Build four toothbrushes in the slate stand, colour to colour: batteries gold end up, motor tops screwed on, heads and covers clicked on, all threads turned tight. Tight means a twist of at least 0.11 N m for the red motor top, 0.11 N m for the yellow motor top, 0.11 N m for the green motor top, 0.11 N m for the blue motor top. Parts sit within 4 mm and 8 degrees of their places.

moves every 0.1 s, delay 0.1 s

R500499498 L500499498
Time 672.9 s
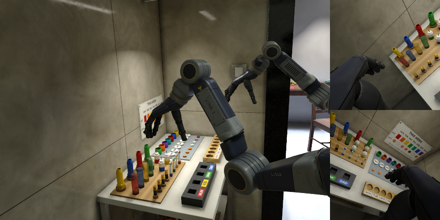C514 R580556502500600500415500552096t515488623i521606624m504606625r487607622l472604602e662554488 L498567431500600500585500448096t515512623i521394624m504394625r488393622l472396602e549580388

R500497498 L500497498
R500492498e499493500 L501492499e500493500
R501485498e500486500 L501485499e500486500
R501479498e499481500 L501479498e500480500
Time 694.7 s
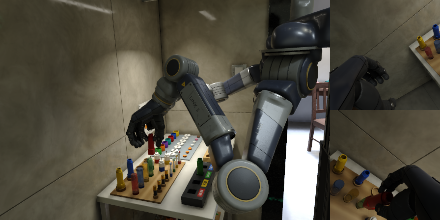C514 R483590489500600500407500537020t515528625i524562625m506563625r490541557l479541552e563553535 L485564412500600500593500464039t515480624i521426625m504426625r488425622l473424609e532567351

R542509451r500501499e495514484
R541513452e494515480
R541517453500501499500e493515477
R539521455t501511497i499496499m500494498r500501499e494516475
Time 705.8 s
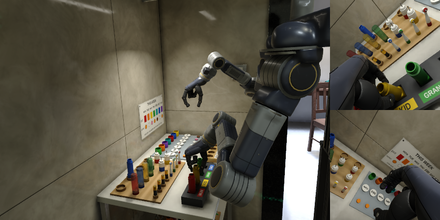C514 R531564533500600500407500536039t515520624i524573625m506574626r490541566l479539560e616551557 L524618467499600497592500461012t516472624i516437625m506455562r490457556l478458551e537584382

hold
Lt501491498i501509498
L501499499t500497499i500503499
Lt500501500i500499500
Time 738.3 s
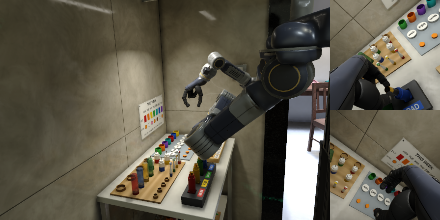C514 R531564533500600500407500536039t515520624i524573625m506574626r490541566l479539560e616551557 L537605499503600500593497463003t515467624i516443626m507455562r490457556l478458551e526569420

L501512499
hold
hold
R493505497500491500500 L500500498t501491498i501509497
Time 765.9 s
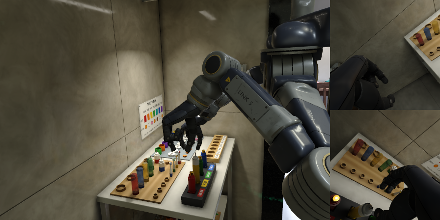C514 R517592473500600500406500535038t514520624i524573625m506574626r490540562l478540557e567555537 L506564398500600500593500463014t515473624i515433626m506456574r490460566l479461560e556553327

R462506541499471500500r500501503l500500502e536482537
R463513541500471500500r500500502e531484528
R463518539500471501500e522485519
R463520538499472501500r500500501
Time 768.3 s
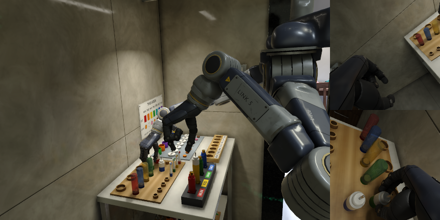C514 R475627512500600500422500438023t515527625i524565625m506565625r490540566l479539560e568555538 L507564398500600500593500463014t515473624i515433626m506456574r490460566l479461560e556553326

R501498500t502516495i498494498m499494497r500500498l500500498
R501489500t503527491i498490496m499490495r500500497
R502477500500499500500t503527490i498488496m499488495r500500497l501500497e501488509
R504465499500495500500t502527490i498486495m500488495r500500497e501482512
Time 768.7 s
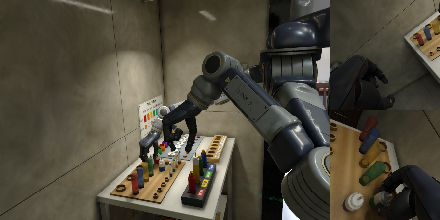C514 R475624512500600500422500438020t515530624i523564625m506564625r490540564l479539558e568554539 L506564399500600500593500463014t515473624i515433626m506456574r490460566l479461560e556553326

R509458496500488500500r500500497l501501497e501482511
R516463491500475500500r500500497e497486505
R523473487500464500500r500500497l500500498e492490499
R525479485500459500500r500500497l500500498e487491495
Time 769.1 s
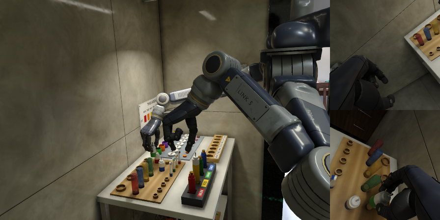C514 R482607509500600500449500414019t515530624i523564625m506564625r490540560l479540554e568546544 L507564399500600500593500463014t515473624i515433626m506456574r490460566l479461560e556553326

R526483485500458500500e485490493
R526485485499458499500e481490489
R526487485499458499500r499501498l500501499e480489487
R526488485500458500500e480489487
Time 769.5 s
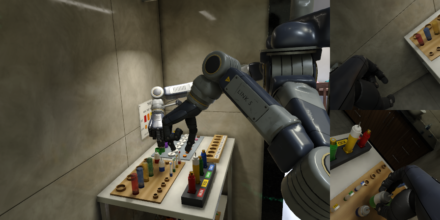C514 R491601504500600500502500400019t515530624i523564625m506564625r491540558l479540553e563543541 L506564399500600500593500463014t515473624i515433626m506456574r490460566l479461560e556553326

R527489485500457500500e482490487
R527490485500457499500r500502499l500501499e482490486
R526491485500458499500e485491487
R526492485500458499500e486492487
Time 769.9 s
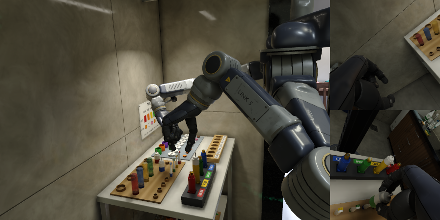C514 R503596498499600500562500422019t515530624i523564625m506564625r490542556l478541551e557538536 L507564398500600500593500463014t515473624i515433626m506456574r490460566l479461560e556553326

R526493485500458499500e488490489
R526494485501458500500e488478492
R526495485500458500500e487467492
R527496486500459499500e489468491
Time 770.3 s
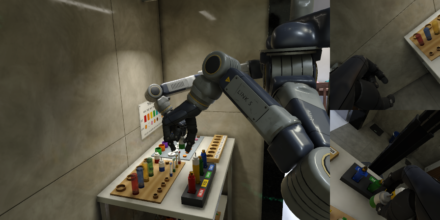C514 R514593491499600500597501476019t515530624i523564625m506564625r490542556l478542551e552532532 L506564398500600500593500463014t515473624i515433626m506456574r490460566l479461560e556553326

R527499486500459499500e489472488
R526502486500459500500e489478487
R525505487500460500500e491489488
R520511489500468499500e494500490
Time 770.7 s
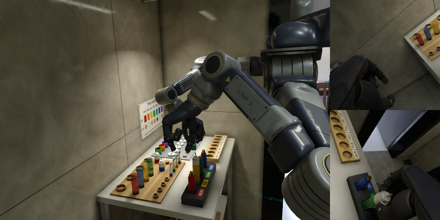C514 R526593485499600500592500538019t515530624i523564625m506564625r490542556l478542551e547519528 L507564398500600500593500463014t515473624i515433626m506456574r490460566l479461560e556553326

R514515493500479500500e494505490
R508511497500490500500
R503503500500497500500
hold
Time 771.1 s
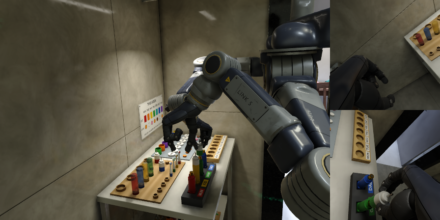C514 R530598483500600500578500562019t515530624i523564625m506564625r490542556l478542551e545520524 L506564398500600500593500463014t515473624i515433626m506456574r490460566l479461560e556553326

hold
R501501500501500499500
R501504499502500499500
R502508500
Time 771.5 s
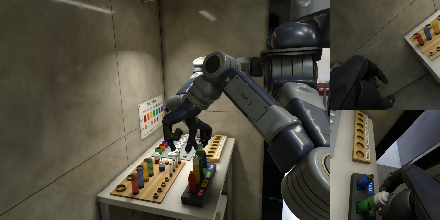C514 R530599483501600501578499563019t515530624i523564625m506564625r490542556l478542551e545520523 L507564398500600500593500463014t515473624i515433626m506456574r490460566l479461560e556553326

R501512501t502526491m499487495
R501513501
R502512500500502500500
R501507500500512500500
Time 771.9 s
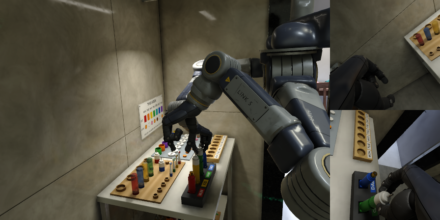C514 R530604483501600502578498562019t514530624i523564625m505564625r490542556l478542551e544524522 L506564398500600500593500463014t515473624i515433626m506456574r490460566l479461560e556553326

R501502501500524500500e506506509
R501500502500538500500
R501501502500549500500e516510523
R501501502499553500500
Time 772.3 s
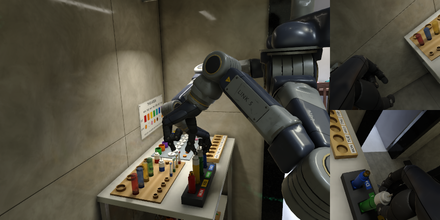C514 R530605483502600502599498512019t513530624i523564625m505564625r490542556l478542551e548528529 L507564398500600500593500463014t515473624i515433626m506456574r490460566l479461560e556553326

R501500501500554501500e527509532
R501500501500554501500
R502501501500554500500e540509535
R502501501499554500500e544505534
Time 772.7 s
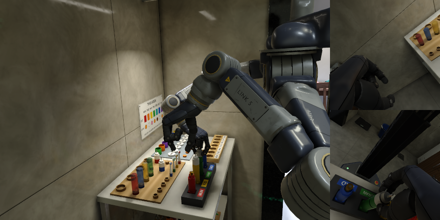C514 R531605483503600500576498435019t513530624i523564625m505564625r490542556l478542551e562532544 L507564398500600500593500463014t515473624i515433626m506456574r490460566l479461560e556553326

R502501501500554501500
R502500501500554501500e551503528
R501500501500553500500e549496524
R501501501500550500500e539490517
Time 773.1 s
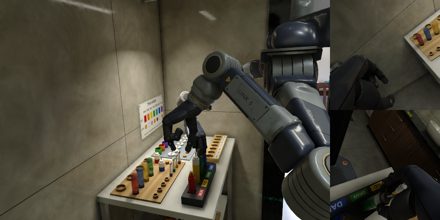C514 R531605483502600498504498400019t513530624i523564625m505564625r490542556l478542551e582533557 L507564399500600500593500463014t515473624i515433626m506456574r490460566l479461560e556553327

R502501501500546501500e527478512
R502501500500538501500e511468507
R502501500500528501500e496464501
R502501500500522500500e491470498
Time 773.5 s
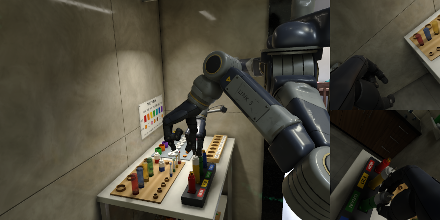C514 R531605483500600498448498414019t513530624i523564625m505564625r490542556l478542551e588520560 L507564399500600500593500463014t515473624i515433626m506456574r490460566l479461560e556553327

R502501500500519500500e499490500
R503501499500519500500e514519503
R503501499500521500500e527544505
R502501501501527500500
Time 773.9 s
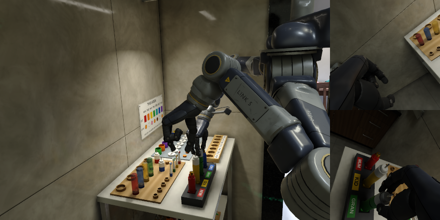C514 R531605483500600497425498434019t513530624i523564625m505564625r490542556l478542551e593526561 L506564398500600500593500463014t515473624i515433626m506456574r490460566l479461560e556553327

R501501501501533500500
R500501500501538500500
R500501500502545500500
R500500500502551500500
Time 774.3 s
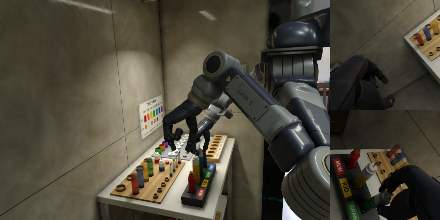C514 R531605483499600497403498477019t513530624i523564625m505564625r490542556l478542551e602549557 L507564399500600500593500463014t515473624i515433626m506456574r490460566l479461560e556553327

R500500500501554500500e479562448
R501500500501550500500
R502500500501530500500
hold
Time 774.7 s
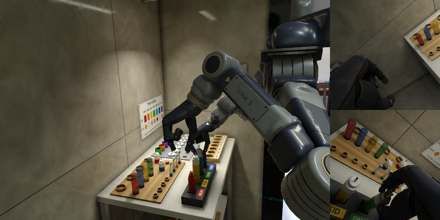C514 R531605482498600499412499548019t513530624i523564625m505564625r490542556l478542551e597575536 L506564398500600500593500463014t515473624i515433626m506456574r490460566l479461560e556553327

hold
R502500501501500500500
hold
hold
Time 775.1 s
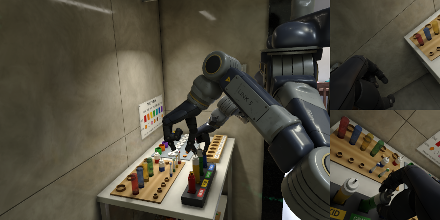C514 R531605483498600500414498551019t513530624i523564625m505564625r490542556l478542551e595578533 L507564399500600500593500463014t515473624i515433626m506456574r490460566l479461560e556553327

hold
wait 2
R502501501t505526490i499487496m500486494
hold
hold
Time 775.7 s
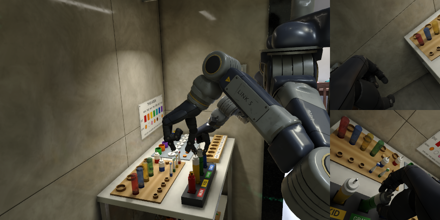C514 R531605483498600500414498551019t514530624i524564625m505564625r490542556l478542551e596578533 L507564398500600500593500463014t515473624i515433626m506456574r490460566l479461560e556553327

R501501500t504524491i498488496m500487494
Rt501512497i499494499m500494498
R501501500500501500500t499500500i499500500m500500501
Rt500498500i500502500m500502500
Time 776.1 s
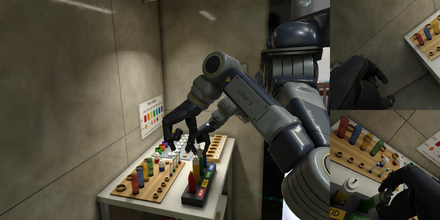C514 R531605483498600500414498552021t514529624i524564625m505565625r490542556l478542551e595578533 L507564398500600500593500463014t515473624i515433626m506456574r490460566l479461560e556553327

R501500500500498500500t500498500i500503500m500503500
R501500501500488499500t500497500i500504500m500504500
R501500502500475498500t500494500i500506500m500506500r500499502l500499501
R501499502500461498500t501495500i500504500m500504500r500499504l501497503e516463541
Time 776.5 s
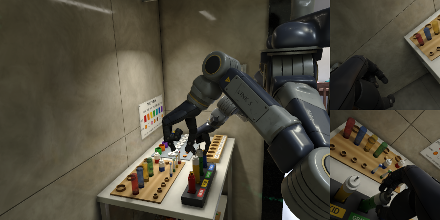C514 R531606483499600500406499534030t514525624i524569625m505569626r490542557l478541551e598573539 L506564398500600500593500463014t515473624i515433626m506456574r490460566l479461560e556553327

R501499501500450499500r500497505l501498505
R502500500499447500500m501501500r500499506l500499503e512437544
R502500500499449500500i499501500l500500502
R501499500499457500500r500501503l500500502
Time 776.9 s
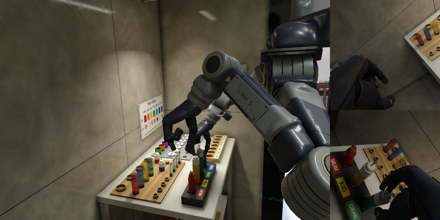C514 R531606483501600501409501459035t515522624i524571625m506572625r490540563l478539556e600547558 L507564399500600500593500463014t515473624i515433626m506456574r490460566l479461560e556553327

R500498499499467501500r500500502
R499498499499472501500r500500502l501500502
R500499500499473500500
R500499501500474500500l500500502e484481498
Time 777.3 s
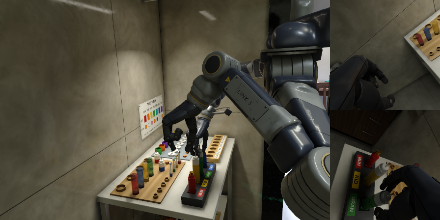C514 R531606483501600501437501422035t515522624i523572625m506572625r490540566l479539558e590525561 L507564399500600500593500463014t515473624i515433626m506456574r490460566l479461560e556553327

R500499500500473500500
R501500499499471500500l500500501
R502499499499470500500
R502499499499463500500
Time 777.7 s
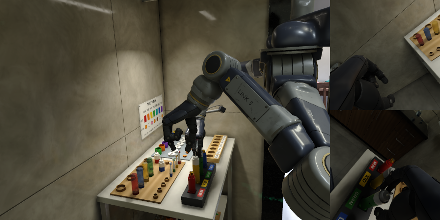C514 R531605483500600500475500403036t515522624i523572625m506572625r490540566l479539559e588530559 L507564399500600500593500463014t515473624i515433626m506456574r490460566l479461560e556553327

R501500499500452500500e468515486
R500500499500445500500
R500500499500444500500e450501474
R501500499500444500500e451493471
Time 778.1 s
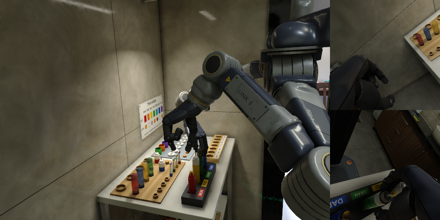C514 R531605483500600500542500409036t515522624i523572625m506572625r490540566l479539559e576535553 L507564399500600500593500463014t515473624i515433626m506456574r490460566l479461560e556553327

R502499500500443501500
R502499500500443501500e458492465
R502500500501444500500
R501500501501444500500e469487467
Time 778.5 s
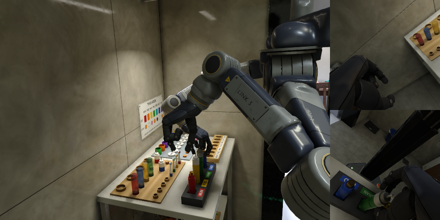C514 R531605483500600499599500484036t515522624i523572625m506572625r490540566l479539559e553531535 L507564398500600500593500463014t515473624i515433626m506456574r490460566l479461560e556553327

R501500501500444501500
R501499500500450501500e482489476
R502500500501460500500
R502500501501475500500
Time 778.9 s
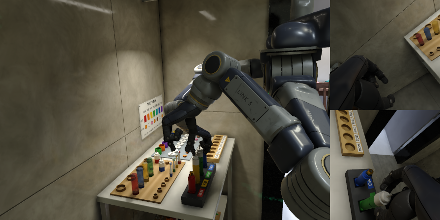C514 R531605483500600500587500550036t515522624i523572625m506572625r490540566l479539559e547527526 L506564398500600500593500463014t515473624i515433626m506456574r490460566l479461560e556553327

hold
R501500501500499500500
hold
Ri500499500m500499500
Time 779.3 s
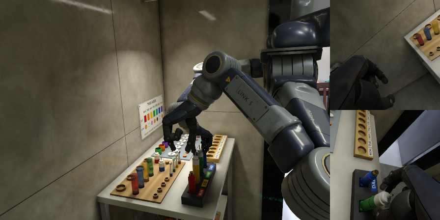C514 R531606483500600500578500562036t515522624i523572625m506572625r490540566l479539559e545526523 L506564398500600500593500463014t515473624i515433626m506456574r490460566l479461560e556553327

Rt500504500i500495500m500495500
R502499500500499500500
Rt500504500i500495500m500495500e499496499
Rt500504500i500495500m500495500
R501500501499501500500i500495500m500495500
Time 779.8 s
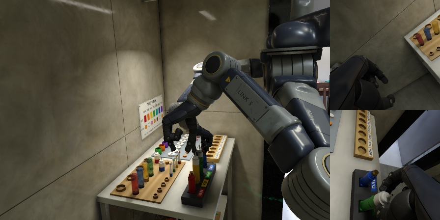C514 R531605483500600500578499563027t515525624i523567625m506567625r490540566l479539559e545525523 L507564398500600500593500463014t515473624i515433626m506456574r490460566l479461560e556553327

Rt500501500i500495500m500494500
Rt501505499i500497499m500497499
R501500500t502517495i499494497m499493496r500500497l500501498
R501500500500507501500t503528491i498490496m499490495l501500497
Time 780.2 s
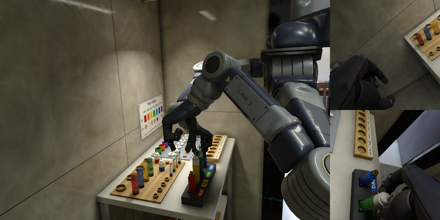C514 R531605483501600500578500562022t515526624i524563626m507563626r490540566l479539559e545525524 L507564398500600500593500463014t515473624i515433626m506456574r490460566l479461560e556553327

R501500500501519501500t503528490i498488496m499488494r500500497l501500497
R501500501500533500500i498487496m500487494r500500497l501501498e507508510
R501500501499545500500i498486495r500500497l501500498
R501500501500552500500r500500497l500500498e520513525
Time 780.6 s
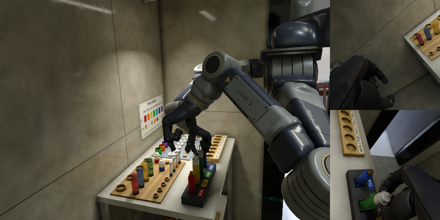C514 R531606483500600500596500529019t515529624i523563625m506563625r490540562l479540556e549529529 L506564398500600500593500463014t515473624i515433626m506456574r490460566l479461560e556553327

R501500501500553500500r500500497l500500498e525510529
R501500501500553500500
R501500501500554500500r500501497l500501498e537510533
R502500501500554501500e540505532
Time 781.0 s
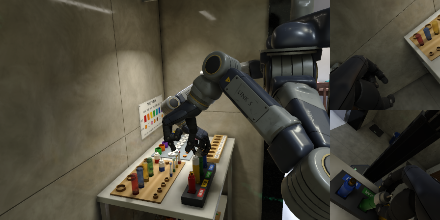C514 R531606483500600500591500459019t515529624i523563625m507563625r490540559l479540554e557533539 L507564398500600500593500463014t515473624i515433626m506456574r490460566l479461560e556554327

R502500501500553501500
R502500501500553500500i498486496r499501499l500501499e547504527
R501500501500554500500
R501500501500551501500e541493518
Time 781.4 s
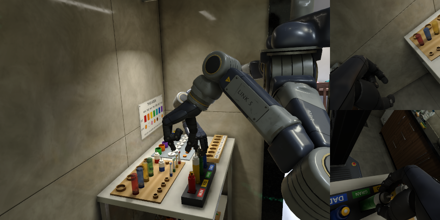C514 R531606483500600500532500405019t515529624i523563625m507563625r490541557l479541552e576535553 L507564399500600500593500463014t515473624i515433626m506456574r490460566l479461560e556554327

R502501500500546501500r500502499
R502501500501542500500e514471509
R502500501501535500500e500464504
R502501500500528500500e499479501
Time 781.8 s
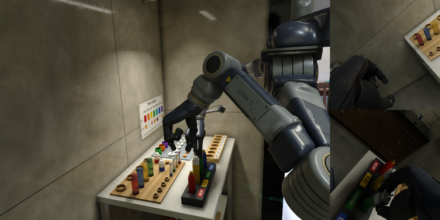C514 R531606483500600500460501408019t515529624i524563625m507563625r490543556l478542551e589528560 L507564399500600500593500463014t515473624i515433626m506456574r490460566l479461560e556554327

R502501499500525500500e512510503
R503501500500526500500e522536501
R502501501500531500500
R501501501501536500500
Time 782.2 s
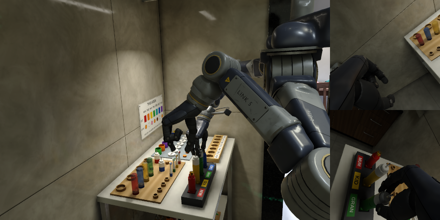C514 R531606483500600500423500436019t515529624i524563625m507563625r490543556l478542551e597536561 L506564398500600500593500463014t515473624i515433626m506456574r490460566l479461560e556554327

R501501501501540500500
R501501500501547500500
R500500500501552500500e490565458
R500500500501554500500
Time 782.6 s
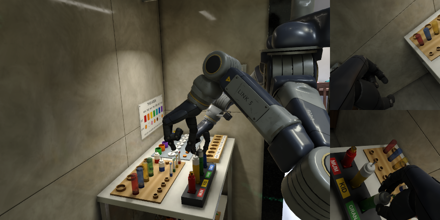C514 R531606483500600499401500486019t515529624i524563625m507563625r490543556l478542551e602558552 L507564399500600500593500463014t515473624i515433626m506456574r490460566l479461560e556554327

R501500500501550499500e475547450
R503500500501530499500
R503501500501510499500
hold
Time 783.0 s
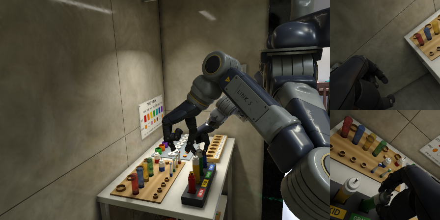C514 R530606483500600500414500551019t515529624i524563625m507563625r490543556l478542551e594577533 L506564398500600500593500463014t515473624i515433626m506456574r490460566l479461560e556553327

R503500501
hold
hold
Ri498487495m499487495
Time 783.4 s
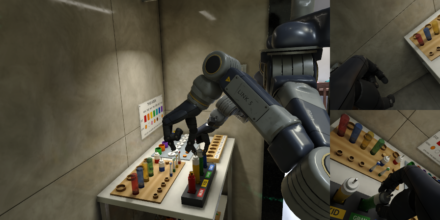C514 R531606483500600500414500551019t515529624i524563625m507563625r490543556l478542551e594577533 L507564399500600500593500463014t515473624i515433626m506456574r490460566l479461560e556554327

Rt502513497i499494498m499494498
R501500501500501500500t500499500i500501500m500500499
Rt500498500i500501500m500501500
R501499500500498500500t500498500i500503500m501503500
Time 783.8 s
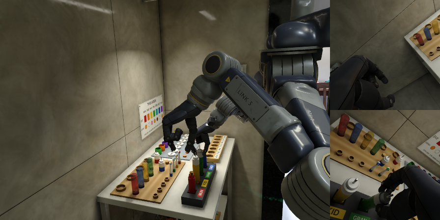C514 R531606483500600500414500552021t515528624i524564625m506564625r490543556l478542551e594577533 L507564398500600500593500463014t515473624i515433626m506456574r490460566l479461560e556554327

R501499500500487500500t500497500i500504500m500504500
R501499501500475500500t500494500i500507500m500507500r500498502l500499502
R501500501500461500500t500495500r500499503l501497503e519463541
R502500500499450500500t500498500r500498507l501498505
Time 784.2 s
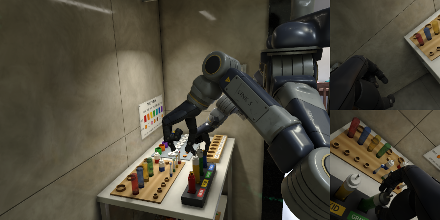C514 R531606483500600500403500526033t514522624i524570625m507570625r490542557l478541552e599568544 L506564398500600500593500463014t515473624i515433626m506456574r490460566l479461560e556554327

R503500500499448500500r500500505l500500504e513437545
R502499500499450500500r500500502l500499503
R501499500499458500500r500500502l500500502
R499498500499468501500
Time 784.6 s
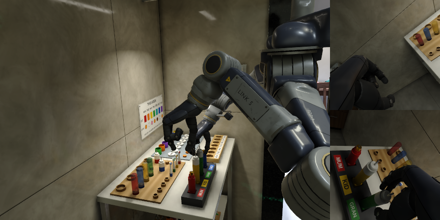C514 R531606483501600501409501459036t514521624i524572625m507572625r490542562l478539557e600547558 L507564399500600500593500463014t515473624i515433626m506456574r490460566l479461560e556554327

R500498500499473501500r500500502l501500502
R500499500499474500500r500500502
R499499501500474500500e482477498
R500499500500474500500r500499501
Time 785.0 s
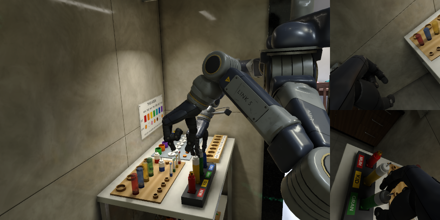C514 R531606484500600501440501420036t515522624i524572625m507572625r490541565l479539559e588522560 L507564399500600500593500463014t515473624i515433626m506456574r490460566l479461560e556554327

R502499499499472500500r500499501
R502499499499471500500
R501500499499467500500
R501500499500456500500e471515487
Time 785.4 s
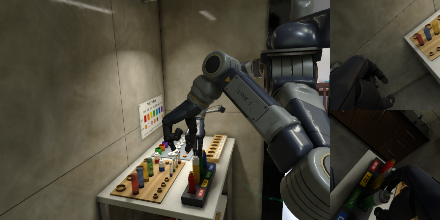C514 R531606484500600500478500402036t515522624i524572625m507572625r490540566l479539559e586532558 L507564399500600500593500463014t515473624i515433626m506456574r490460566l479461560e556554326

R501500499500447500500
R500500499500444500500e452501476
R501500499500443500500
R501499499500443501500e452494467
